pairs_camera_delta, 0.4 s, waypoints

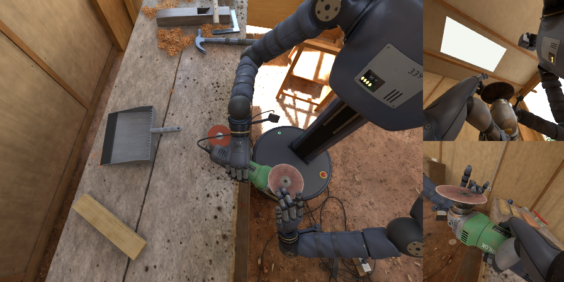R 118 108 680, 24 68 69, -27 73 -63, 30, tips 23 23 122, 19 73 124, 4 62 123, -12 65 121, -28 70 109. L 211 143 605, -32 -93 17, 0 17 98, 96, tips 14 18 120, 24 -132 108, 4 -87 125, -12 -88 122, -36 -121 89. Camera 793, -1 -38 -92

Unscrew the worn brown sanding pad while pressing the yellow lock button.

R: position x=+4 y=-11 z=-6 rotation rx=-1.0 ry=+2.8 rz=+4.0 grip=-14 thumb thumb_x=-1 thumb_y=+49 thumb_z=-25 index index_x=+1 index_y=-31 index_z=-11 middle middle_x=+0 middle_y=-7 middle_z=-4 ring ring_x=+0 ring_y=+0 ring_z=+0 little little_x=+0 little_y=-2 little_z=+0 | L: position x=+8 y=-3 z=+3 rotation rx=+0.1 ry=-10.4 rz=-25.9 thumb thumb_x=-5 thumb_y=-11 thumb_z=+2 index index_x=+0 index_y=+0 index_z=+0 middle middle_x=-2 middle_y=+14 middle_z=-1 ring ring_x=-1 ring_y=+14 ring_z=-1 little little_x=+0 little_y=+0 little_z=+0
